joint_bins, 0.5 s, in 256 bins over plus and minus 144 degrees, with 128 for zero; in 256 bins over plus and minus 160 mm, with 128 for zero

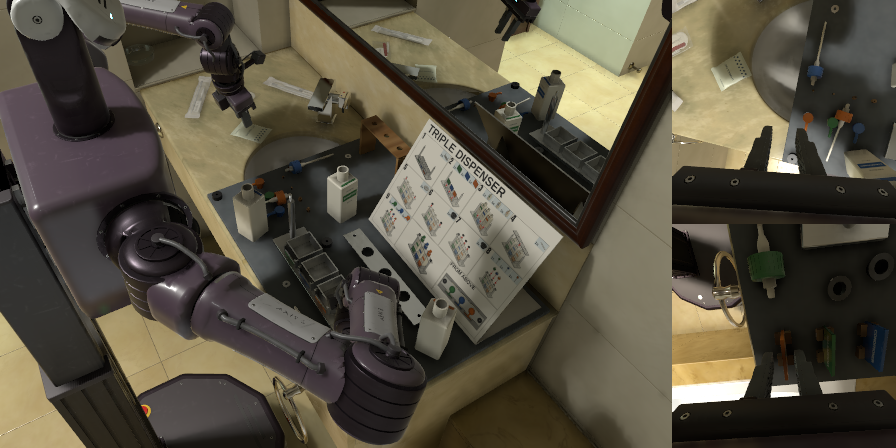R joints 87 63 -124 118 -58 -18 -129, 337 -268 56, 0 0 -100, 100 -1 0, 24. L joints 127 79 -131 124 -80 -15 -42, 415 382 226, 23 19 -95, 11 -98 -17, 27. Torso joints 787. Base. Camera 31 -716 1080, 35 58 -73, 87 -50 1

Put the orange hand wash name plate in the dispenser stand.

128 128 128 128 128 128 128 0 128 128 128 128 128 128 128 62 128 128 128 128
